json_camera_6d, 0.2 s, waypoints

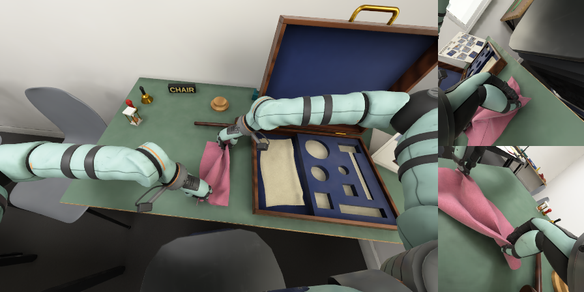R 27 4 539, -3 52 85, -99 -10 3, 0, tips 15 33 105, 18 45 104, 4 43 103. L -58 150 441, -3 52 85, -99 -11 3, 0, tips 14 -31 105, 17 -44 104, 3 -42 102. Base. Head -7 44. Camera 487, 3 -52 -85
{"right": {"position": [0.027, 0.004, 0.539], "rotation": [-0.103, 0.846, -0.523, -0.994, -0.104, 0.028], "gripper": 0.000, "thumb": [0.015, 0.033, 0.105], "index": [0.018, 0.045, 0.104], "middle": [0.004, 0.043, 0.103]}, "left": {"position": [-0.058, 0.150, 0.441], "rotation": [-0.104, 0.847, -0.521, -0.994, -0.105, 0.027], "gripper": 0.000, "thumb": [0.014, -0.031, 0.105], "index": [0.017, -0.044, 0.104], "middle": [0.003, -0.042, 0.102]}, "base": [0.000, 0.000, 0.000], "head": [-0.125, 0.769]}

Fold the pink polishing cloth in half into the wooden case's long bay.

{"right": {"position": [0.026, 0.004, 0.539], "rotation": [-0.103, 0.846, -0.523, -0.994, -0.103, 0.029], "gripper": 0.000, "thumb": [0.016, 0.036, 0.104], "index": [0.017, 0.042, 0.103], "middle": [0.004, 0.042, 0.103]}, "left": {"position": [-0.065, 0.151, 0.437], "rotation": [-0.104, 0.847, -0.521, -0.994, -0.105, 0.027], "gripper": 0.000, "thumb": [0.015, -0.035, 0.104], "index": [0.017, -0.042, 0.103], "middle": [0.003, -0.042, 0.102]}, "base": [0.000, 0.000, 0.000], "head": [-0.126, 0.769]}
